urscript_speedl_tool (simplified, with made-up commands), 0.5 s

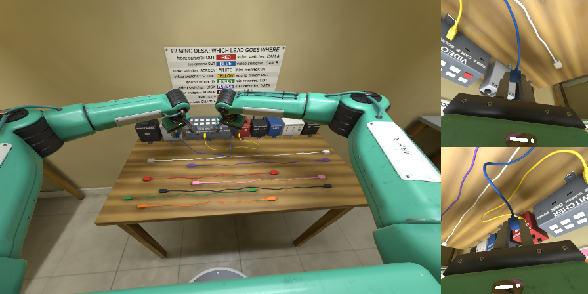R 70 434 575, 23 90 36, -85 1 53, 20. L -211 434 555, -28 91 31, -74 0 -68, 20. Base. Head -4 43. Camera 561, 0 69 73, 100 0 0

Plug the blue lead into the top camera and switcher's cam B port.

right: speedl(in_tool([0.125, 0.201, -0.032, -0.29, 0.00, -0.61]), a=5)
right: rq_move(255)
left: speedl(in_tool([-0.030, 0.036, 0.032, 0.29, 0.00, 0.63]), a=5)
left: rq_move(255)
set_base([0.000, 0.000, 0.000])
set_head([0.00, 0.00])
